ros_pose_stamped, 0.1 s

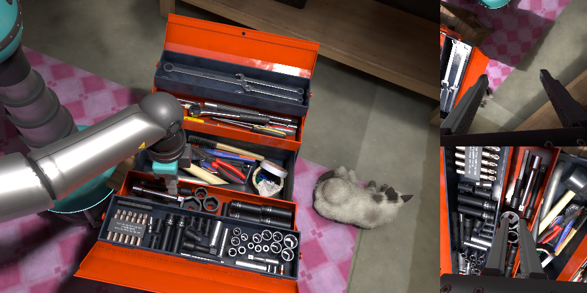R 286 -423 234, 2 -10 -99, 40 91 -8, 13. L 398 118 442, 0 0 -100, 0 100 0, 80. Camera 228 -680 897, 24 41 -88, 93 -35 9
right_pose: {position: {x: 0.2856, y: -0.4231, z: 0.2337}, orientation: {x: 0.201, y: 0.978, z: -0.048, w: 0.022}}
right_gripper: {position: 0.0131}
left_pose: {position: {x: 0.3980, y: 0.1182, z: 0.4420}, orientation: {x: 0.000, y: -1.000, z: 0.000, w: 0.000}}
left_gripper: {position: 0.0800}

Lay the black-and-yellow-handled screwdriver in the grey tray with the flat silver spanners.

right_pose: {position: {x: 0.3314, y: -0.3968, z: 0.2318}, orientation: {x: 0.219, y: 0.975, z: -0.033, w: 0.029}}
left_pose: {position: {x: 0.3980, y: 0.1182, z: 0.4421}, orientation: {x: 0.000, y: -1.000, z: 0.000, w: 0.000}}
